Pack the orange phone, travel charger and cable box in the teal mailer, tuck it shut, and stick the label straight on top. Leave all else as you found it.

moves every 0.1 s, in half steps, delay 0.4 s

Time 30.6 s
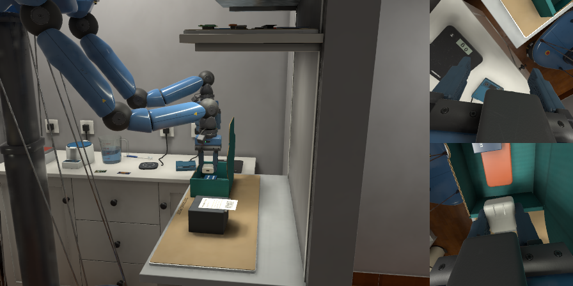C514 R494613587500600500599500488041e420553555 L493592669504599489416497446094e415553656

hold
hold
hold
R500518500
R500540500500502500500
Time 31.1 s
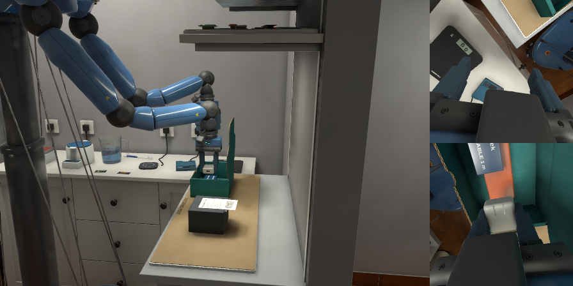C514 R494614589500600500599500487041e421552557 L493591669504599489416497446094e415553656

R500556498
R500562500
R500554500
R500538500
R500524500
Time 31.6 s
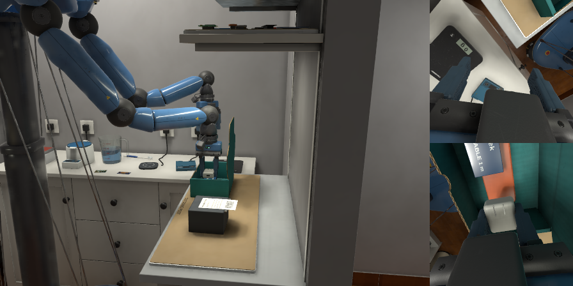C514 R494622589500600500599500486041e422551557 L493591669504599489416497446094e415553656

R500514500500500500510
R498508500500500500509
hold
hold
hold
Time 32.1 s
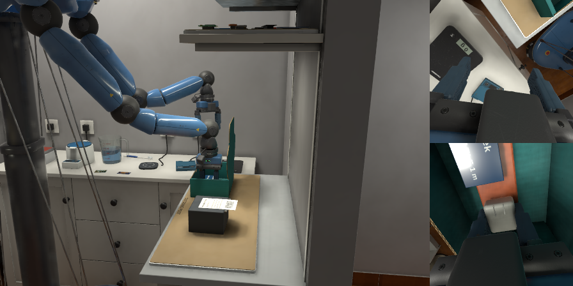C514 R494632589500600500599500486041e425549559 L493591669504599489416497446094e415553656

hold
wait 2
R500492498 L512496488500508498475
R500482498 L526492472497518496460
R500470500 L542488457497528494460
R500456500500500500497 L551486450497534494460
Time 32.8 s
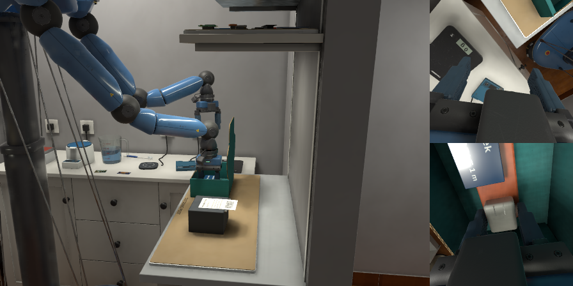C514 R494633589500600500599500486050e424549559 L493591669504599489416497446094e415553656

R501432496500500500497 L554484445497536494460
R504414489502498498500 L554484445497536494468
R509408478503498493500 L552486445497536492500
R511408466505498491489 L553488447499536492500
R509410454506498489500 L547492448499536492500
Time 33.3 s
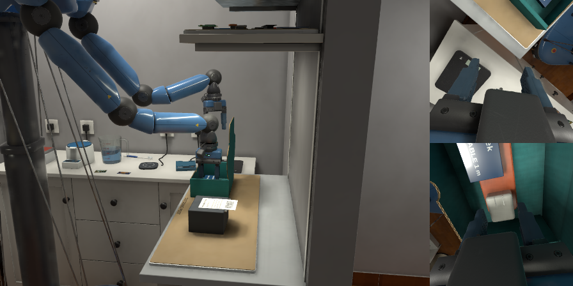C514 R494622589501600500599499486050e421551557 L504589658505599485405500470054e424547653

R506414446506500489500 L540494447497534492500
R509418442507500491500 L531498455497528492500
R521424440509500493500 L523498468499520494500
R542440443512500496500 L512500484499512496500
R557460449512500500500
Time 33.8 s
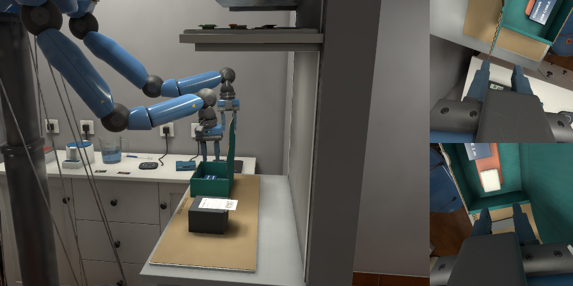C514 R497597579510599505599491487036e417555551 L518586643505598481400506504036e436537649

R553490463510500502500
R539516480509500503500
R521516493
R506504499502498500500
hold
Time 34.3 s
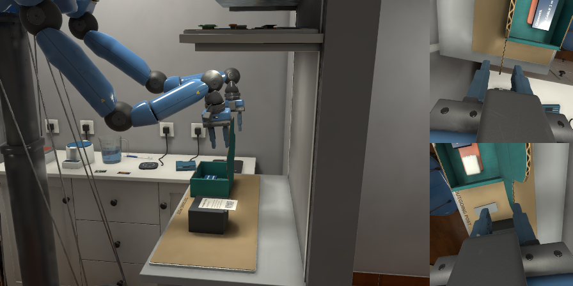C514 R508584565512598515598490486036e425551544 L521586639506598480401509514036e438534647

hold
R498500500
hold
R500504500500502502500 L500502500501500504500
R500506502501502508500 L500506498501500508500
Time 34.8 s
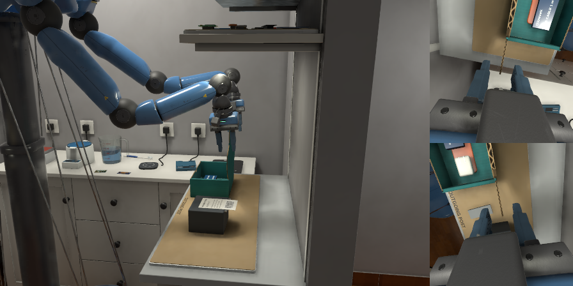C514 R510586564511598518599491487036e427550543 L521586639506598480401509514036e438534647

R501516504502500510494 L499514496502500510495
R501530506502500512500 L501526496502500510500
R501538506502500510488 L501534494501500508488
R501534506 L499534492501500504500
R499524506 L497526494
